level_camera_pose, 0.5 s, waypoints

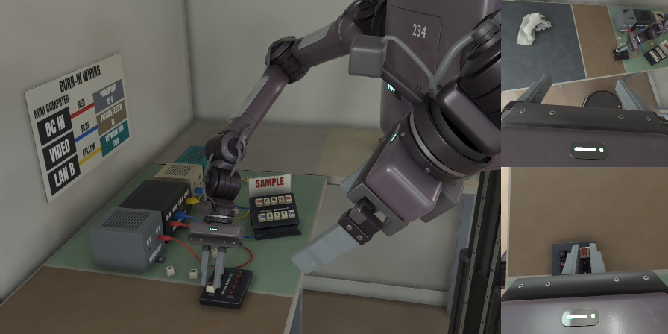R -103 641 882, -13 82 -56, -98 0 22, 16. L 71 237 420, -53 73 43, 49 -16 86, 110. Base. Camera 687, -1 40 92, 100 3 0
R474660470487582444402500522016 L518559355447573543549484586110 B500500500

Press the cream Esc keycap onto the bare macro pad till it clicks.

R475664470487582444402500522000
